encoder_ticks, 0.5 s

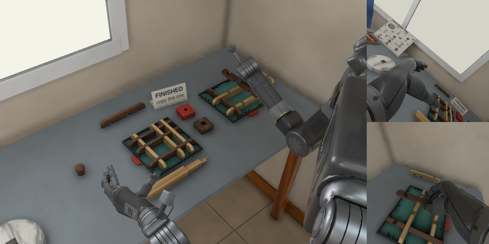R joints 13 12 30 97 -31 -86 90, 389 -587 101, 42 -20 -88, -46 -89 -1, 7, tips 15 38 125, 22 61 124, 4 61 124, -10 40 66, -21 39 60. L joints 6 25 -10 117 -132 34 -120, 491 120 278, 35 -91 -22, -93 -33 -13, 96, tips 15 12 123, 21 -106 124, 4 -106 125, -13 -107 122, -28 -104 102. Torso joints 367. Base. Camera 151 652 1057, 26 -67 -69, -93 -38 2
2198,2188,2390,3151,1698,1073,3074,7,15,38,125,22,61,124,4,61,124,-10,40,66,-21,39,60,2121,2337,1939,3383,546,2430,677,96,15,12,123,21,-106,124,4,-106,125,-13,-107,122,-28,-104,102,367,0,0,2048

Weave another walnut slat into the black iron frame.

2196,2185,2333,3089,1688,1098,3156,0,15,52,120,22,54,122,4,56,122,-10,40,66,-21,39,60,2121,2337,1939,3383,547,2430,677,96,15,12,123,21,-106,124,4,-106,125,-13,-107,122,-28,-104,102,367,0,0,2048
